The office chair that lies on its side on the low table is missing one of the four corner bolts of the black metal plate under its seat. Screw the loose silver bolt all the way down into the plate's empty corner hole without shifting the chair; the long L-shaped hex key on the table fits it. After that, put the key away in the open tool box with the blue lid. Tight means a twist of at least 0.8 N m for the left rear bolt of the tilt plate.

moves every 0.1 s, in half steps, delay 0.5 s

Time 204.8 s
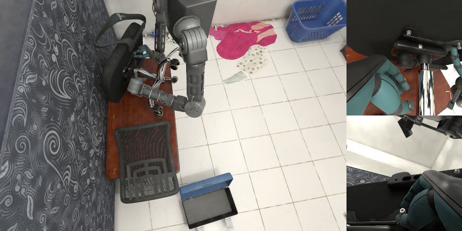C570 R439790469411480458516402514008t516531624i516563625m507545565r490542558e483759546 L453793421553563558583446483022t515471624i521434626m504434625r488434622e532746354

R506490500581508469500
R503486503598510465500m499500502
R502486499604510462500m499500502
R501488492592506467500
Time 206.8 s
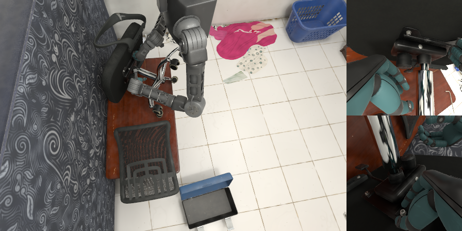C570 R439789467438555556465544418010t515529624i515565626m506543574r490540566e496758546 L453793421553563558583446483022t515471624i521434626m504434625r488434622e532745355

Rt500504500i501494500
hold
R500502503t500504500i501494500
Rt500504500i500494500
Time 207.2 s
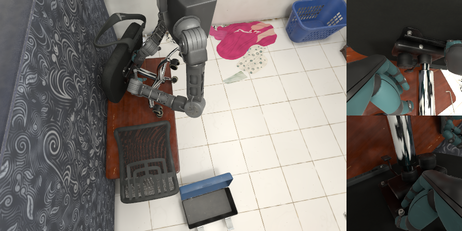C570 R439789467446543572469570435010t515529624i515565626m506543574r490540566e494762531 L453793422553563558583446483022t515471624i521434626m504434625r488434622e532745355

Rt500504500i500495500
R500500500t500504500i500499499
Rt500501500i501496499
Rt500505498i501492497m500500499r500500499
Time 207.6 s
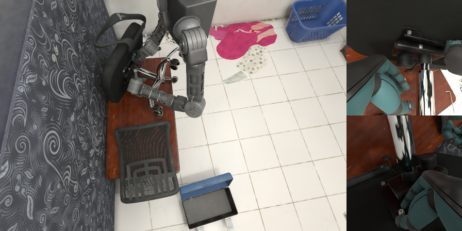C570 R439789467446543572469570435005t515531624i516561626m506543574r490540566e494762531 L453793421553563558583446483022t515471624i521434626m504434625r488434622e532745354

Rt501509497i502488497m501500497r500500497
Rt501510496i502487495
Rt501510497i502487496m500500497r500500497
Rm500500497r500500497
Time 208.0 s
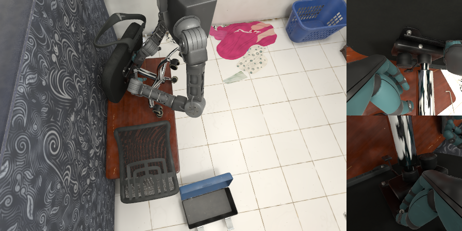C570 R439789467446543572469570435001t515534625i516558626m506543574r490540566e494762531 L453793421553563558583446483022t515471624i521434626m504434625r488434622e532745354

Rm500500497
Rm500500497r500500497
R498498501493500504500
R501494504463496515500m500500497r500501497
R502492509435494526500
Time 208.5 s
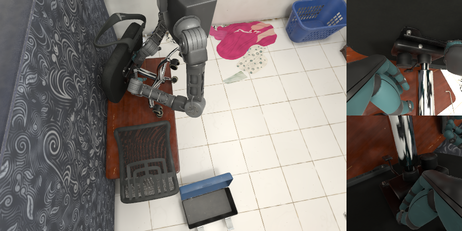C570 R439789467446543572469570435000t516536624i516556626m506543570r490540563e494762532 L453793421553563558583446483022t515471624i521434626m504434625r488434622e532745354

R503492513419492531500
R503496513416492531500m500501497r500501498
R502498512416492531500
R502500512421492530500
R502502512427492528500e499442579
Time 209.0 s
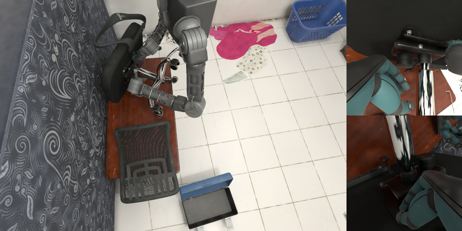C570 R439789467444548567467562429000t516535624i516555626m506543567r490541559e495761536 L453793421553563557583446483022t515471624i521434626m504434625r488434622e532745355

R501502510432492525500e501458554
R501504510437492524500e486474533
R499506508435492526500e464490517
R499506508432494525500
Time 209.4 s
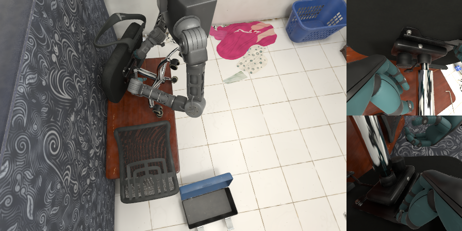C570 R440789467429563531464506407000t515536624i516556626m507544564r490542556e497751564 L453793421553563558583446483022t515471624i521434626m504434625r488434622e532745354

R499508508427494528500
R498510507421492530500
R498510507416492531500
R497512505414492531500
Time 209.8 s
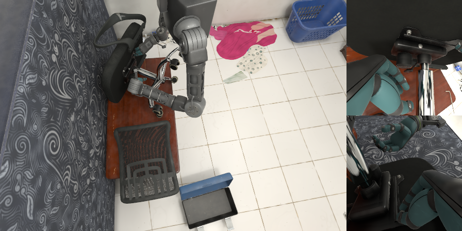C570 R440789468417556497473456414000t515536624i516556626m507545563r490542556e496742576 L453793421553563558582446483022t515471624i521434626m504434625r488434622e532746355

R497514503414492531500
R496514501418492530500
R496510501441496520500
R497504500474500509500
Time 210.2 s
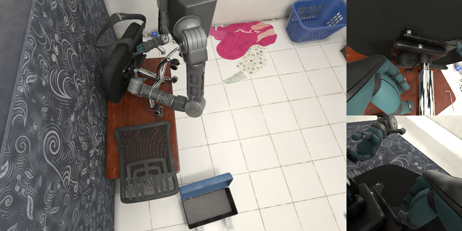C570 R440789468410531470490416446000t515536624i516556626m507545563r490542556e487745573 L453793421553563558583446483022t515471624i521434626m504434625r488434622e532745355

hold
hold
Rt502507498i501491497r500501500
Rt501503499i501496499
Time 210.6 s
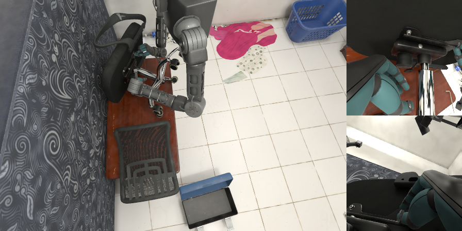C570 R440790469411488457512401502000t514536624i516556626m507545563r490542556e483757552 L453793421553563557583446483022t515471624i521434626m504434625r488434622e532745355

R496500501t500499500i500501500r500499500
Rt500497500i500503500r500499500
Rt499495500i499504500
Rt500491500i499509499m500500503r500499504
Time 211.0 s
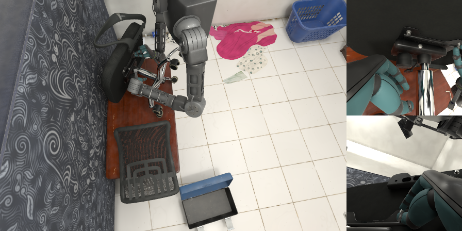C570 R440790469412480458516402514000t515536624i516556626m507545563r490542556e483759546 L453793421553563558583446483022t515471624i521434626m504434625r488434622e532745355

Rt501494500i499509498m500499504r500499505
Rt500495500i499505499m500499508r500499505
Rt500500501r500499506
R503502497i500498501
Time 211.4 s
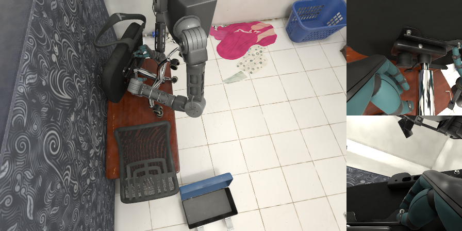C570 R440790469411480458516402514003t514533624i516559626m507545563r490542556e483759546 L453793421553563558583446483022t515471624i521434626m504434625r488434622e532745355

R506502498502500499500t500501500m500500502r500500504
R506496498528502490500m500500502
R506490498563506476500m500500502
R505488503590510467500m499500502
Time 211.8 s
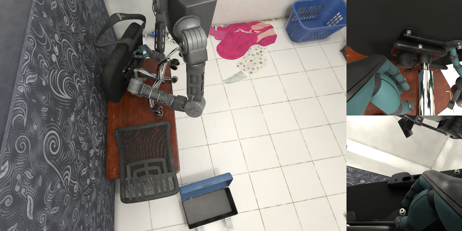C570 R439790469411480458516402514012t515527624i515567625m507543570r490540562e483759546 L453793421553563558583446483022t515471624i521434626m504434625r488434622e532745355

R504488502603510464500
R503488495600508463500
R501488489585506468500
R501490489572506474500e563470531
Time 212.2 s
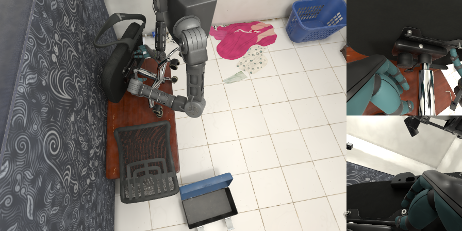C570 R440790467410489458511401501010t515528624i515565626m507543572r490540566e483758549 L453793421553563557583446483022t515471624i521434626m504434625r488434622e532745355

R499492493566504476500e578484505
R500494494563504476500e578496487
R498494494560506478500e545510476
R498496491559506480500e500526469
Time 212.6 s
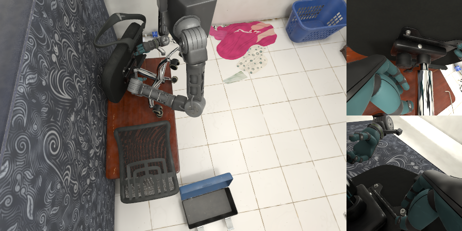C570 R440790468411540478483427434010t515528624i515565626m506543574r490540566e490743575 L453793421553563558583446483022t515471624i521434626m504434625r488434622e532745355

R497498490563506479500e458542459
R495500491576506473500e445562428
R494504490590508467500e466574382
R494506487600508461500e489576337
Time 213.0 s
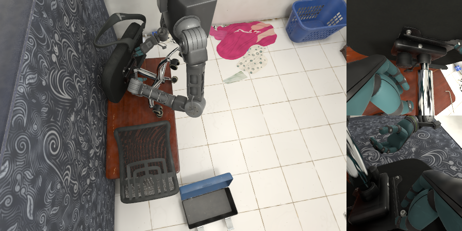C570 R441789468419558500472460413010t515528624i515565626m506543574r490540566e501741575 L453793421553563558582446483022t515471624i521434626m504434625r488434622e532745354

R494506487606510458500
R495502491581508469500
R496500495541504484500
hold
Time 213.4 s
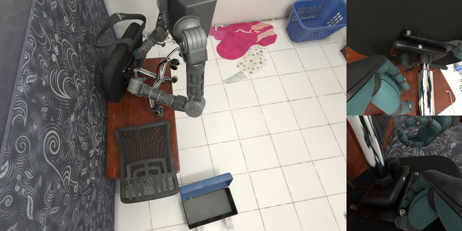C570 R440789468429562534464510407010t515528624i515565626m506543574r490540566e497749566 L453793422553563558583446483022t515471624i521434626m504434625r488434622e532745355

hold
hold
R500500497
R500500500496500501500i500498499
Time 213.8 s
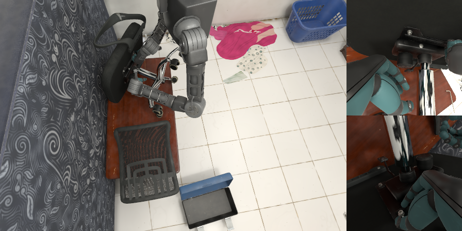C570 R439789466445544571469568434010t515528624i515565626m506543574r490540566e494762534 L453793420553563557583446484022t515471624i521434626m504434625r488434622e532745355

R500500503490500503500t501505499i501493498m500500499r500500499
R501500504482498507500t501500500i500499500m500501501r499500500
R501498504472498510500t500504499i500496499m500501500r500500499
R503496503466496513500t500506498i500494498m500500498r500500497
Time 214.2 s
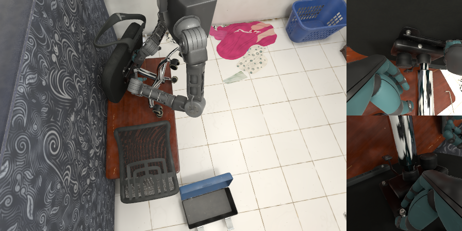C570 R439789467446543572469570435010t515528624i515565626m506543574r490540566e493762532 L453793421553563558583446483022t515471624i521434626m504434625r488434622e532745355

R501496504465496514500t500509498i501490497m500500497
R501498504466496513500i501493498m500500497r500500497
R503498503469498510500m500500497r500500497
R501498502478498508500t501505499i501494499m500500497
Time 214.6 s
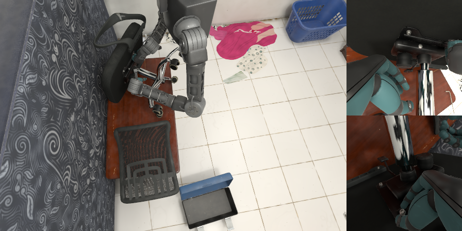C570 R439789467444548568468563429007t516530624i516562625m506543574r490540565e494762535 L453793421553563558583446483022t515471624i521434626m504434625r488434622e532745355

R501498502488498505500t501504499m500500497r500500497
R500500500t501503499i501496499m500500497r500501497
Rt500501500i500498499m500500497
Rt501499501i500499500r500501499
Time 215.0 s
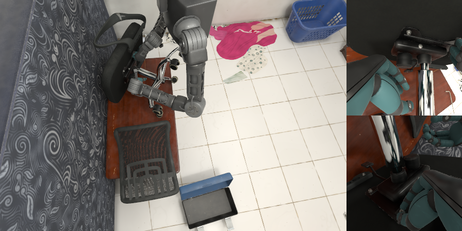C570 R439789467438557553465541416000t515536623i516557624m506544571r490540562e496758547 L453793421553563558583446483022t515471624i521434626m504434625r488434622e532745354

Ri499501501r500501501
Rt501499501i500501501m500500502r500500502
R500500506m500500503r500499503
Rt499500500i500499500m500500504r500499503
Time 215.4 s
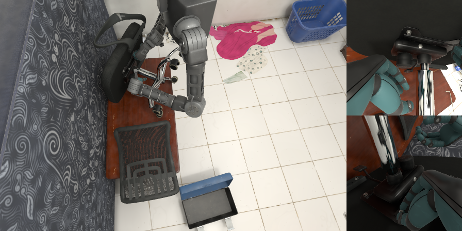C570 R439789467436560548465533412000t515536623i517557624m506544567r490541558e496756552 L453793421553563558583446483022t515471624i521434626m504434625r488434622e532745354

Rm500500504r500499503
Rt499497500i499504500m500500506r500499505
Ri499505500
Rm500500502r500500503
Rt500497501i499504500m500500501
R498498501i500502500
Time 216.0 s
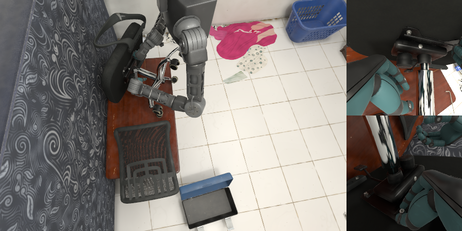C570 R439789468436559548465533412002t516534624i516559626m506544568r490541561e496756553 L453793421553563558583446483022t515471624i521434626m504434625r488434622e532745355

hold
Rt500499500
R498496494
R495488478
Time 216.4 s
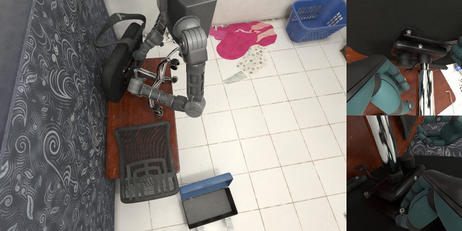C570 R439789468436559548465533412007t515531624i515563626m506544574r490540566e496756553 L453793421553563558583446483022t515471624i521434626m504434625r488434622e532745354

R494488474
R494498484
R497506497
R501508507
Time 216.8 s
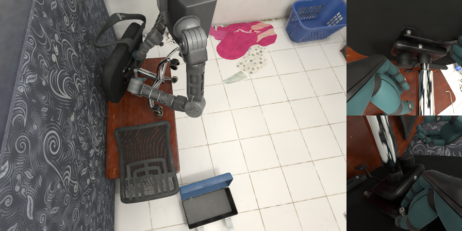C570 R439788468436559548465533412010t514529625i515564626m506544574r490540566e496756553 L453793421553563558583446483022t515471624i521434626m504434625r488434622e532745355

R502506509
R502508509t501501500
R501508507
R500510506t502501499
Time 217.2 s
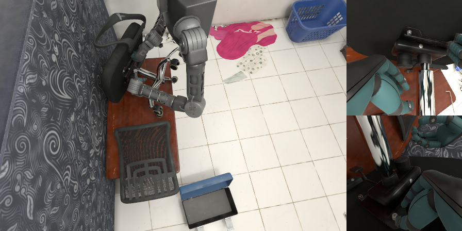C570 R438787464436559548465533412010t514528625i515564626m506544574r490540566e495758549 L453793421553563557583446483022t515471624i521434626m504434625r488434622e532745355

R500510503
R499512498
R499510498
R500508503t500501500
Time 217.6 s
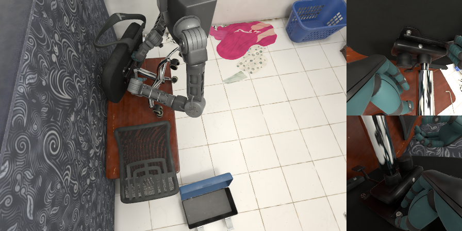C570 R438789466436559548465533412011t514528625i515564626m506544574r490540566e495757551 L453793421553563558583446483022t515471624i521434626m504434625r488434622e532745354

R503502513
R509494526
R512488529t499500500
R508488519
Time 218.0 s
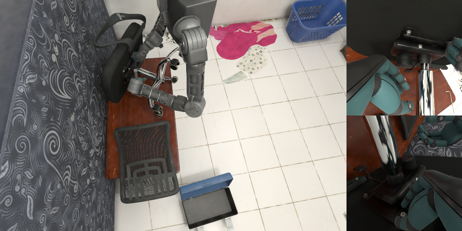C570 R438791466436559548465533412011t516528624i515564626m506544574r490540566e495757551 L453793421553563558583446483022t515471624i521434626m504434625r488434622e532745355

R502490506
R499490496
R498490494
R498490494i500496499
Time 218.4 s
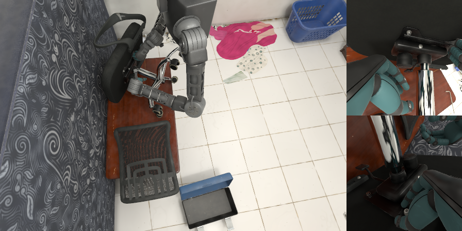C570 R439791470436559548465533412010t516529624i515565626m506544574r490540566e496756554 L453793421553563558583446483022t515471624i521434626m504434625r488434622e532745354

R500488497i500494498
R502488499
R503488503i500493498
R504490507i500493498
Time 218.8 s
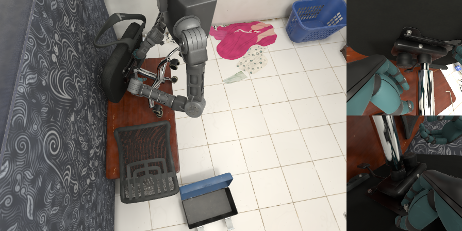C570 R440789471436559548465533412012t515529624i515568626m506544574r490540566e496755556 L453793421553563558583446483022t515471624i521434626m504434625r488434622e532745354

R504492507i500493499
R503492503
R499504496
R494522490
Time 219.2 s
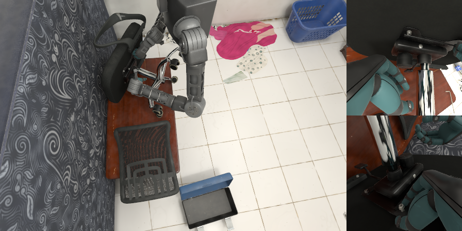C570 R440787469435559548465533412011t515529624i515568625m506544574r490540566e496755555 L453793421553563558583446483022t515471624i521434626m504434625r488434622e532745354

R493530488
R498522494i499502501
Ri499502500
Ri499503500
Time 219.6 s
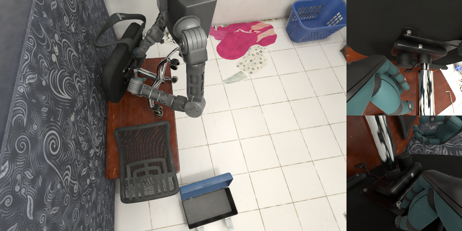C570 R440784470436559548465533412009t515529624i515562625m506544574r490540566e497755555 L453793421553563558583446483022t515471624i521434626m504434625r488434622e532745354

Ri499503500
hold
hold
hold
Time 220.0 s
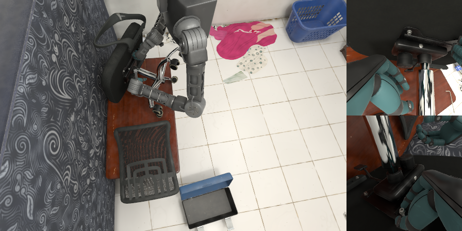C570 R439789468436559548465533412008t515529624i515561625m506544574r490540566e496756553 L453793421553563558583446483022t515471624i521434626m504434625r488434622e532745355

R500500497i500501500
R500500497
hold
hold
R497492487
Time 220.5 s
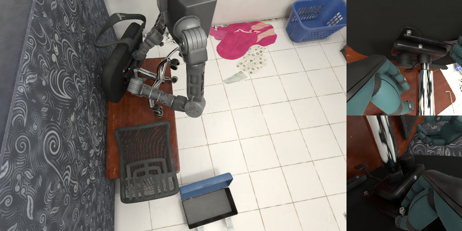C570 R439788468436559548465533412010t515529624i515564625m506544574r490540566e496756553 L453793421553563558583446483022t515471624i521434626m504434625r488434622e532745354

R491486474
R492492475
R497504490e491504492
R501508504
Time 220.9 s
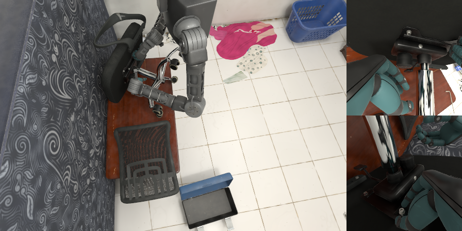C570 R439788468436559548465533412010t515529624i515565625m506544574r490540566e496756553 L453793421553563558583446483022t515471624i521434626m504434625r488434622e532745355

R501506510
R501506510
R501508507
R500510506t501500501
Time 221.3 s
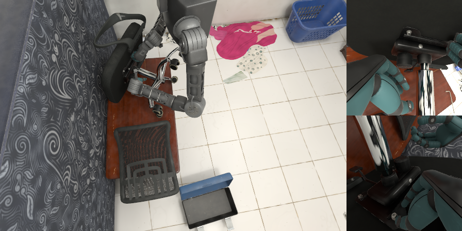C570 R438787464436559548465533412010t515529624i515565625m506544574r490540566e496758549 L453793421553563557583446483022t515471624i521434626m504434625r488434622e532745355

R501510504
R498512501
R499510498t501502500
R498510501
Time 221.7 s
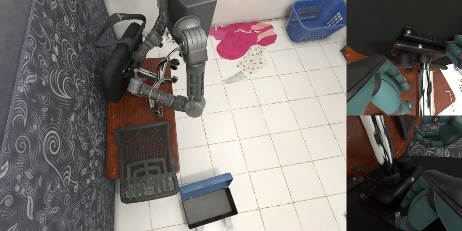C570 R438788465436559548465533412011t514528624i515565625m506544574r490540566e495757550 L453793421553563558583446483022t515471624i521434626m504434625r488434622e532745354

R501506507
R507498520t500502499
R512490529
R511486525t499500499
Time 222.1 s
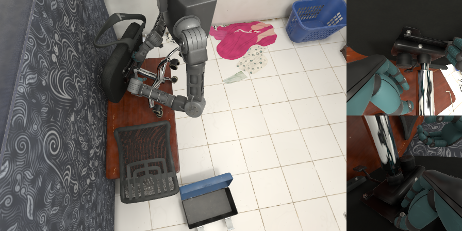C570 R438791466436559548465533412012t515527625i515565625m506544574r490540566e495757551 L453793421553563558583446483022t515471624i521434626m504434625r488434622e532745354

R505488512t499499500
R500490497
R498490494i500497500
R498490494i500496500
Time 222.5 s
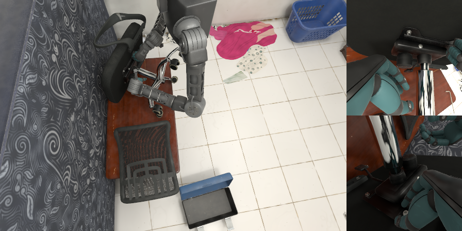C570 R439791469436559548465533412010t516529625i515565625m506544574r490540566e495756553 L453793421553563558583446483022t515471624i521434626m504434625r488434622e532745354

R497490497i500495500
R499488498i500494499
R501488502i500493499
R504490505
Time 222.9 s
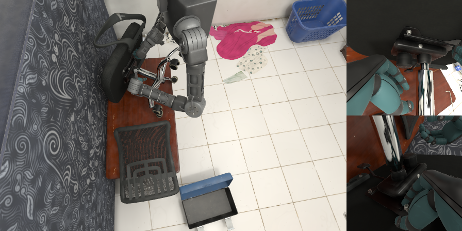C570 R440789470436560548465533412012t515529624i515568626m506544574r490540566e496755556 L453793421553563558583446483022t515471624i521434626m504434625r488434622e532746354

R504492507i500493498
R504492505
R500494497
R492504478
